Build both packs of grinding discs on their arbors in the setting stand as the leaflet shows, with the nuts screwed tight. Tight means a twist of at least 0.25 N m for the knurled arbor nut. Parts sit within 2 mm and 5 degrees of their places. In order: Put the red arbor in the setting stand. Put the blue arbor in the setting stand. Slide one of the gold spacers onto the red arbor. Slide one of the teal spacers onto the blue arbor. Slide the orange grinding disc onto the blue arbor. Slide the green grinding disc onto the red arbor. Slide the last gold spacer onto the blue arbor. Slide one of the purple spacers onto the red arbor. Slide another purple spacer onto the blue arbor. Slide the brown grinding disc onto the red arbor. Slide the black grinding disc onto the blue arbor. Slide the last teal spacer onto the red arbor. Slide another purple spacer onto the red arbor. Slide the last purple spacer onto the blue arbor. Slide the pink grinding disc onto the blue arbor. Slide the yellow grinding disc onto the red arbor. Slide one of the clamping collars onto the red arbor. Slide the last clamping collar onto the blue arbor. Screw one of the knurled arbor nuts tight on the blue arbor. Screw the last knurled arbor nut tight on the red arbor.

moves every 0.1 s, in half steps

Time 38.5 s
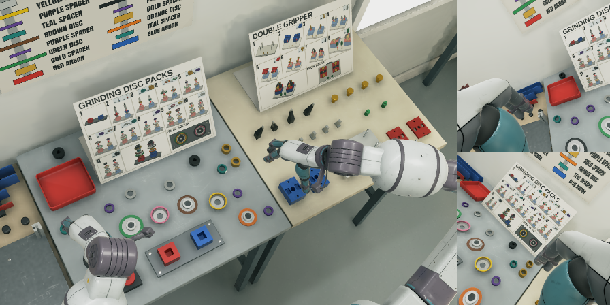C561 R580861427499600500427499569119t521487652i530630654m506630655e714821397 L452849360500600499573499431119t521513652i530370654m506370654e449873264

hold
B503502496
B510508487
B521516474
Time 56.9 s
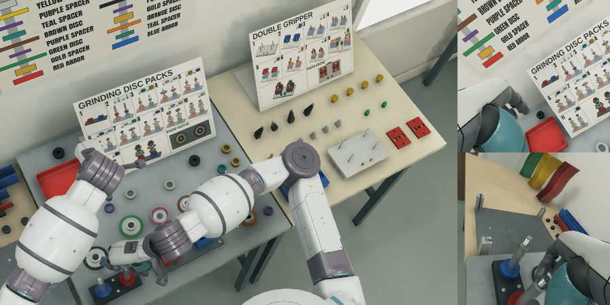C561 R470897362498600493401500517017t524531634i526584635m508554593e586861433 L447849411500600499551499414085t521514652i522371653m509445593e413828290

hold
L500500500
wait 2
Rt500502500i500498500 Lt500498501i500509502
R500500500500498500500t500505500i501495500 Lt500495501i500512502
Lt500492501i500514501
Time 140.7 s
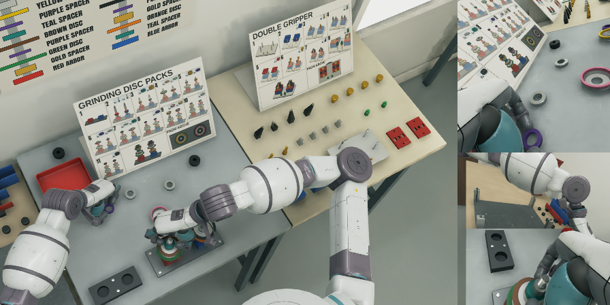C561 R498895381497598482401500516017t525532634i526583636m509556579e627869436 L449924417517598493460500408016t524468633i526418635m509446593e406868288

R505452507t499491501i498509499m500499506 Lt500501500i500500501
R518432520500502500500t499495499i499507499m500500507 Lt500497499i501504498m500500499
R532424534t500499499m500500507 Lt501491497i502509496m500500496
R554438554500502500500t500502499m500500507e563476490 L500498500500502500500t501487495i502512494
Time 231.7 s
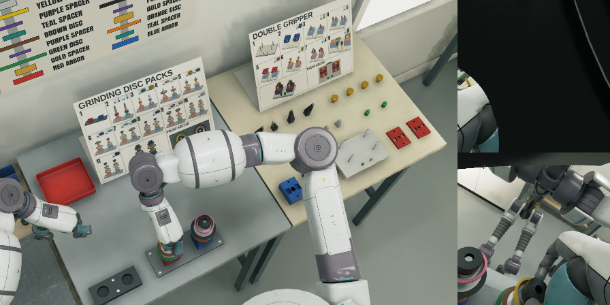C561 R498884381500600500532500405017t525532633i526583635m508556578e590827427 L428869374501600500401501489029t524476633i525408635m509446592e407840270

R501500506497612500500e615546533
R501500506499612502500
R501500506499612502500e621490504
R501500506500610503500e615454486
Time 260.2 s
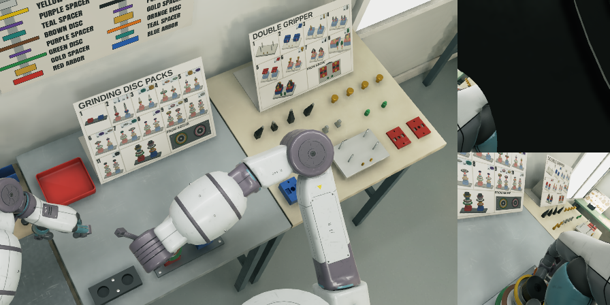C561 R499886380498600499556502583017t524532633i526583635m508556579e579804412 L428869374501600500401501489029t524476633i525408635m509446592e407840270

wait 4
R500496500
hold
hold
Rt502513496i502486495
Rt501504499i501495499
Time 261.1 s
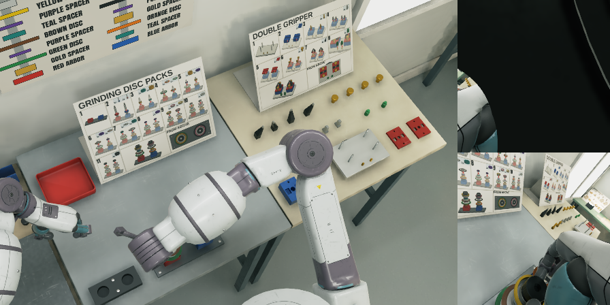C561 R499886381499600499557502582017t524532633i526583635m508556579e579804412 L428869374501600500401501489029t524476633i525408635m509446592e407840270

R500496500500498500500t500499500i500500499
R502498501500492500500i500500499
R502500501500456500500t500499499i500500499
R502500504500416500500t500499499i500500499e561510527
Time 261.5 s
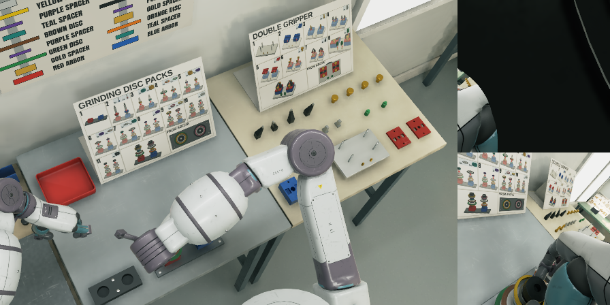C561 R499885381499600499546502589020t524530634i525585635m508556579e581804413 L428869374501600500401501489029t524476633i525408635m509446592e407840270

R503500505500392503500t500497500i500502500
R503500505500386503500t500493501i499507499m500499504e609532543
R502500504500384503500t500493501i499506500m500500507
R497500503497386503500t500497499m500500507e628560546
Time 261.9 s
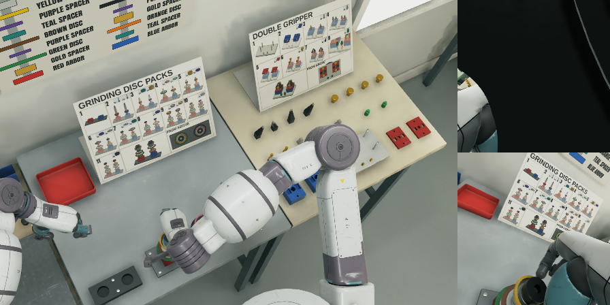C561 R499885381500600499479501598027t524525634i525589635m508555581e600810422 L428869374501600500401501489029t524476633i525408635m509446592e407840270

R497502503497392503500t500501499m500500508
R497502503497396503500m500499506e613574533
R499502502496404505500m500499505
R499500502496412505500m500500503e580568519
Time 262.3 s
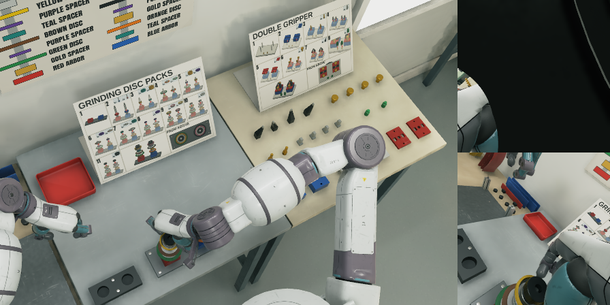C561 R499885382501600500413501549028t524525633i525591635m508554591e621824428 L428869374501600500401501489029t524476633i525408635m509446592e407840270

R499500502496416505500
R497500500497418503500e540560515
R497500500497420503500
R496500499496420502500e503558515
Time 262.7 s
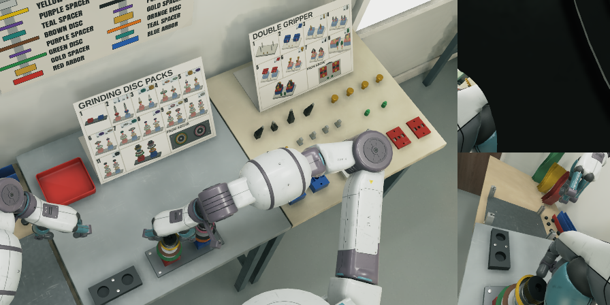C561 R499885382500600501400500492028t524525633i525591635m508555593e629836431 L428869374501600500401501489029t524476633i525408635m509446592e407840270

R496502499496420502500
R496500499496418502500
R496500499497416500500e449558515
R497500497498410499500
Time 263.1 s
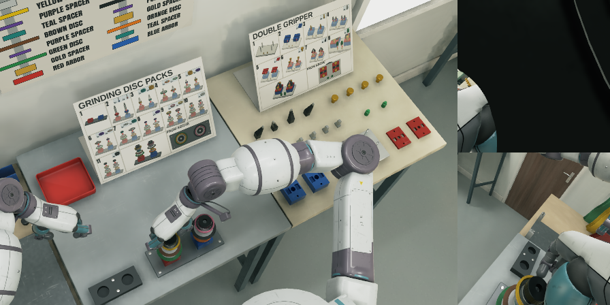C561 R498885382498600500421499439028t524525633i525591635m508555593e623848435 L428869374501600500401500489029t524476633i525408635m509446592e407840270

R497500495498402499500e410546509
R497502495498394499500
R495500496498388499500e379530496
R497498495500386497500
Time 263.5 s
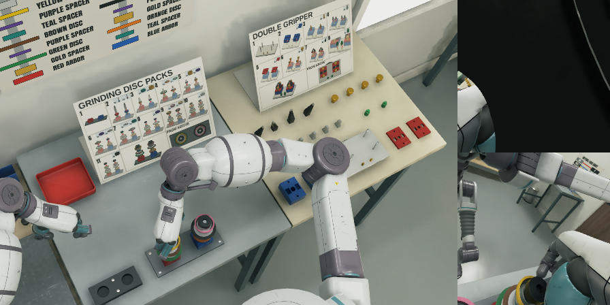C561 R498885381498600499483499402028t524525633i525591635m508555593e604857435 L428869374500600500401500489029t524476633i525408635m509446592e407840270

R498498493501384498500e372506480
R499500494501384498500e384482474
R501498496503384497500e406428469
R501498496504386498500e422376462
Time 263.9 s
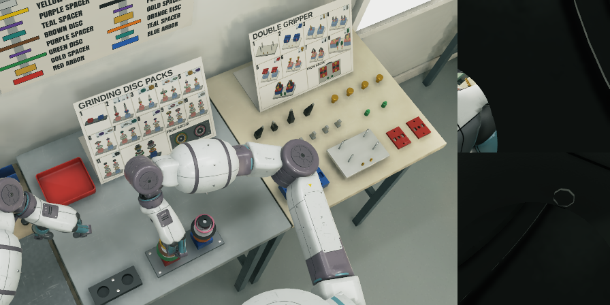C561 R498886381497600498560500420028t524525633i525591635m508555593e582854431 L428869374501600500401501489029t524476633i525408635m509446592e407840270

R502496494504386498500e443352453
R504496495504390498500e455350445
R504496498504394498500e469358441
R503498500503426500500e483400455
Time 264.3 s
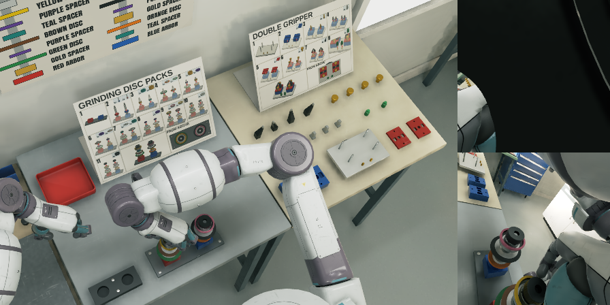C561 R498885380498600498599501487028t524525633i525591635m508555593e573825421 L428869374501600500401501489029t524476633i525408635m509446592e407840270

R503498500501466498500
hold
hold
hold
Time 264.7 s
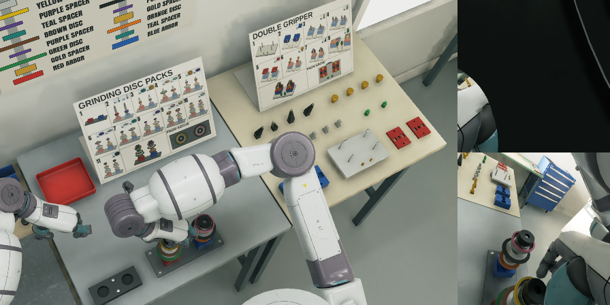C561 R499885380499600498600501502028t524525633i525591635m508555593e572819418 L428869374501600500401501489029t524476633i525408635m509446592e407840270

hold
R500500497
R500502497
hold
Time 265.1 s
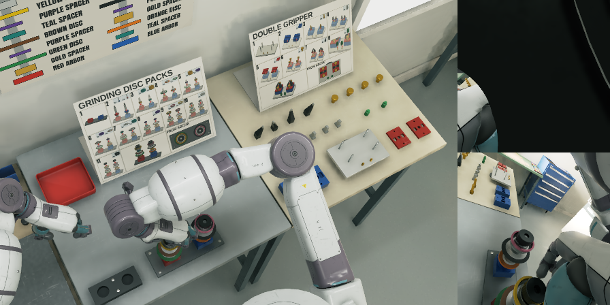C561 R499885380499600499600501502028t524525633i525591635m508555593e572819418 L428869374501600500401501489029t524476633i525408635m509446592e407840270

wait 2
Rt500501500
Rt500504500i500496500
R499500502502502501500t501505500i501495500
Rt501505500
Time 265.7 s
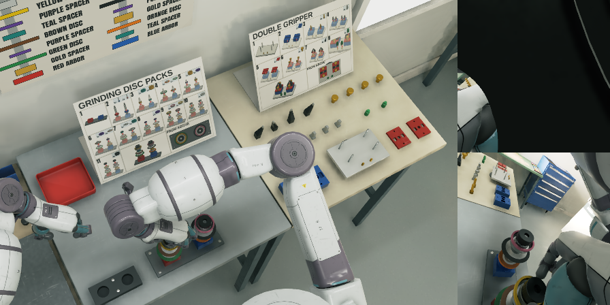C561 R499885380499600499600501501023t524528633i525588635m508555593e572819418 L428869374501600500401501489029t524476633i525408635m509446592e407840270

R500500500500500500500t500503500i500495500
Rt500502500i500495500
Rt500497500
R500500500500508500500t500501499i500498499
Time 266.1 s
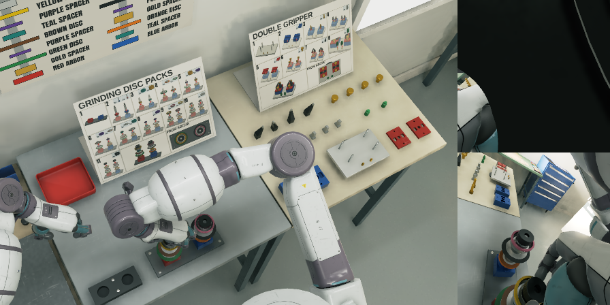C561 R499885380499600499600501501020t524529634i525584635m508555593e572819418 L428869374501600500401501489029t524476633i525408635m509446592e407840270

R500500500500546500500t501509497i502492496m500500497e512494502
R497500500500586500500t501517495i502486494m500499496e526490506
R496500502498610499500t502517495i503485494e547490512
R497498503498616499500t502518494i503484494m500500496
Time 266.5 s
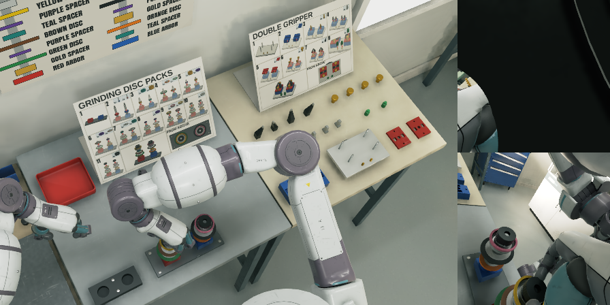C561 R498886380499600500588501452017t524531633i526583634m508554589e576818419 L428869374501600500401501489029t524476633i525408635m509446592e407840270

R499500504498616499500m500500496e581550546
R499500504499616502500i502483493m500500496e595588560
R501502506499618502500m500500496
R501502506497618500500e622516525
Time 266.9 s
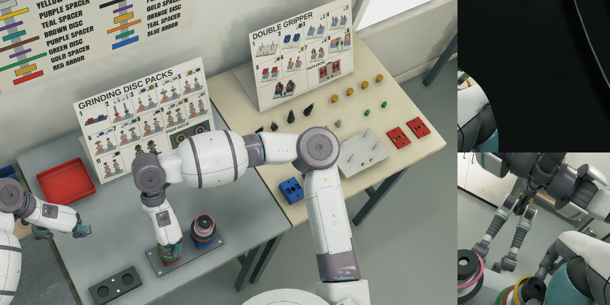C561 R497885381500600501524501403016t524532633i526583635m508554584e594828428 L428869374501600500401501489029t524476633i525408635m509446592e407840270

R502502504497618500500m500500496e627478506
R503502503499616502500e626458492
R505502504500612503500m500501497e614440477
R505502504500606503500e596422462
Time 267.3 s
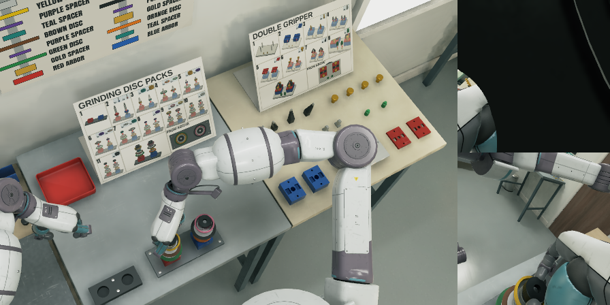C561 R497885381501600500445500417016t524532633i526583635m509554580e617819427 L428869374501600500401501489029t524476633i525408635m509446592e407840270

R503502503499588504500
R504502501500568503500e549414450
R504502501502558501500
R503502500503554500500e520434457
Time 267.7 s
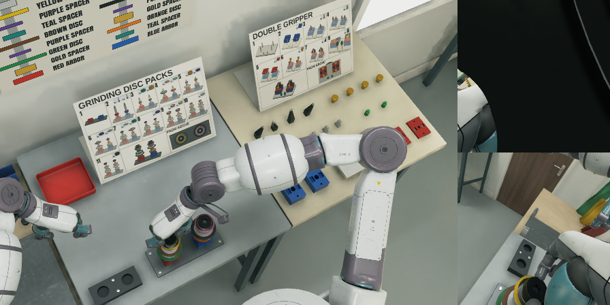C561 R498885382500600498410499457017t524532633i526583635m509555579e627802417 L428869374501600500401501489029t524476633i525408635m509446592e407840270

R504502501503554500500e520476482
R504504501502554501500e517498496
R504504501502554501500e508498496
R503502500501554498500e500496497
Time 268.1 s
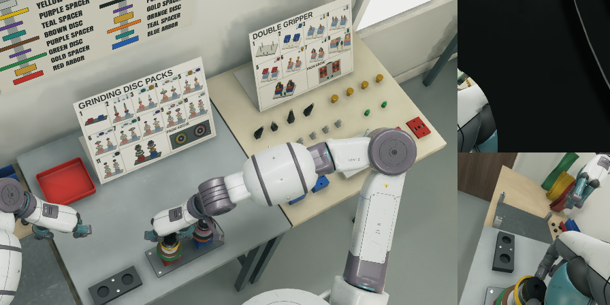C561 R498885382499600498400499494017t524532633i526583635m509555579e631799415 L428869374501600500401501489029t524476633i525408635m509446592e407840270

R501502498501556498500e490492497
R503502500503562500500e480490496
R503502500503568500500e466498503
R503502500501574498500e452514515
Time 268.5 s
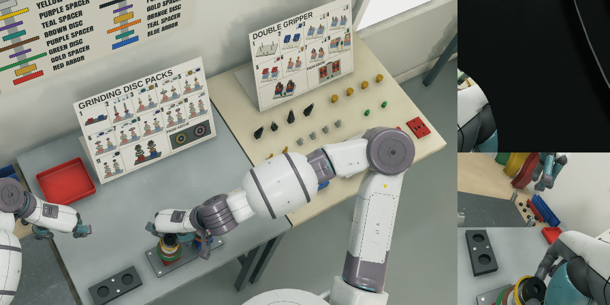C561 R499885382499600498405499531017t524532633i526583635m509555579e628799415 L428869374501600500401501489029t524476633i525408635m509446592e407840270

R501502498501584498500e427530526
R503502497503596497500e397544531
R503502497503606497500e373540522
R501502496503610497500e364518502
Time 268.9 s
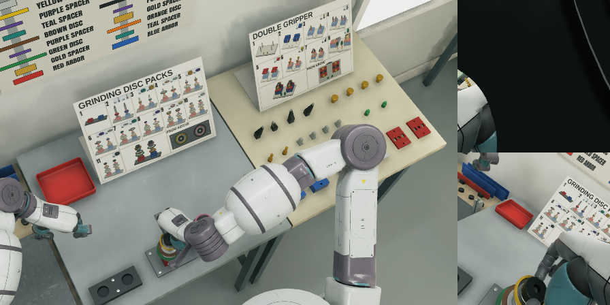C561 R499885382498600498449501586017t524532633i526583635m509555579e610807420 L428869374500600500401500489029t524476633i525408635m509446592e407840270

R499502494501612496500
R499500494502614494500e372472460
R499500494502616494500e386464450
R497500495501616496500e402462446
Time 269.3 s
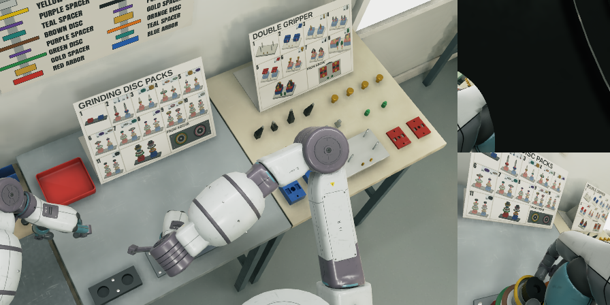C561 R500885381498600498518502598017t524532633i526583635m509555579e586803414 L428869374501600500401501489029t524476633i525408635m509446592e407840270

R497498497501592496500
R498498499501548496500
hold
hold
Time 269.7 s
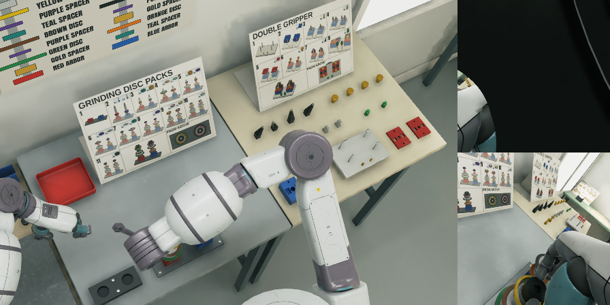C561 R499886380499600499565501576017t524532633i526583635m509555579e577800409 L428869374501600500401501489029t524476633i525408635m509446592e407840270

hold
hold
hold
R500498503
hold
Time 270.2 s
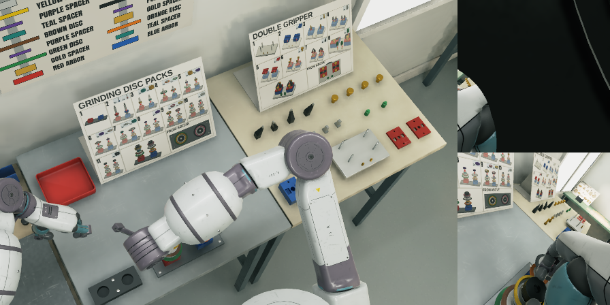C561 R499886380499600499564501576017t524532633i526583635m509555579e577800409 L428869374501600500401501489029t524476633i525408635m509446592e407840270

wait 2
Rt501509497i501491496
Rt501500500i500499500
Rt500499500i500501500
R500500503500492500500
R500502503499454502500t500499499e530500511
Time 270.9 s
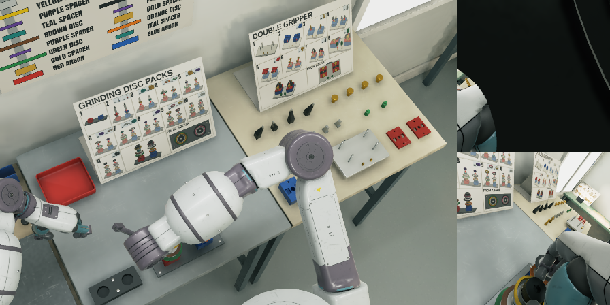C561 R499885381499600500563501578019t524531634i525585636m509555579e578800409 L428869374501600500401501489029t524476633i525408635m509446592e407840270

R502502504499414502500t500499500i500501500
R505500504499390502500t500495500i499505500m500500501e585516536
R503500505499384502500t500493500i499508499m500499506
R502502504500384503500t500493499i500506499m500498509e617542550
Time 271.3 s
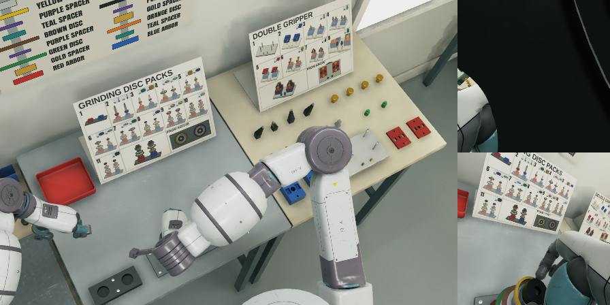C561 R499885381500600499508501600024t524527634i525588636m509555580e592803416 L428869374501600500401501489029t524476633i525408635m509446592e407840270

R502502504500392503500t500498500i500502500m500499509
R500500503500428503500t500502500i500499500m500500507
hold
Rm500501503
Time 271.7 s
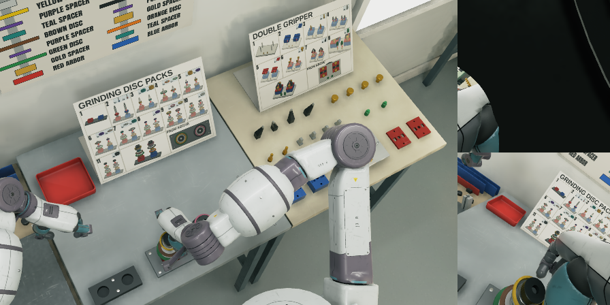C561 R499885382500600500448500585027t524525633i525591635m508554591e608811423 L429869374501600500401501489029t524476633i525408635m509446592e407840270

R497502497499500502500
Rt500502500i500499500
Rt500505500i500495500
R501500498499502502500t500505500e498514506
